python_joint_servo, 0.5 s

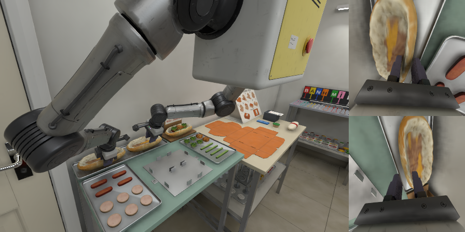R joints 28 8 -67 82 8 -77 -25, 458 24 86, 39 0 -92, 92 0 39, 27. L joints 25 40 -64 87 23 -53 -35, 474 261 42, 39 0 -92, -92 0 -39, 26. Torso joints 605. Camera -201 462 514, 69 -63 -35, -66 -75 4
right.servo_j([0.485, 0.132, -1.163, 1.432, 0.133, -1.345, -0.438])
right.gripper.move(0.027)
left.servo_j([0.440, 0.699, -1.116, 1.519, 0.410, -0.926, -0.616])
left.gripper.move(0.026)
torso.move(0.605)

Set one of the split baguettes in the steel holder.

left.servo_j([0.442, 0.678, -1.120, 1.472, 0.408, -0.900, -0.627])
